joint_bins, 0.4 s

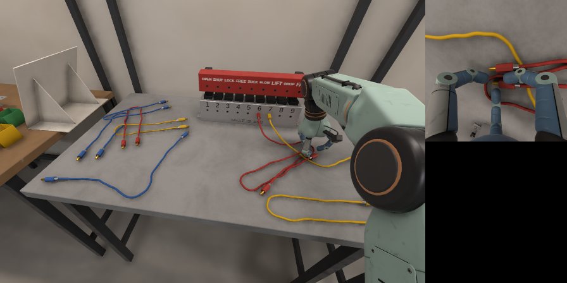R joints 1 29 60 -16 78 -82, 599 -74 873, -2 -27 -96, 9 96 -27, 28, tips 0 -22 133, 19 11 132, -19 11 133. Torso joints 66. Base. Camera 92 222 1318, 75 11 -66, 14 -99 0

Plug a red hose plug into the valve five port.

125 137 111 128 136 128 51 128 128 128 128 128 128 128 128 128 128 128 128 128
